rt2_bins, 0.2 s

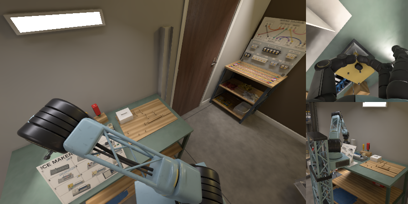R 512 687 98, 5 13 -99, 49 86 14, 1, tips 0 -14 158, 30 105 171, 0 10 161, -30 105 171. Base. Camera 20 184 929, 71 -17 -69, -24 -97 0

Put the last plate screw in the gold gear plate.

0 128 128 127 128 128 128 255 128 128 128 128 128 128 128 128 128 128 128 128 128 128 128
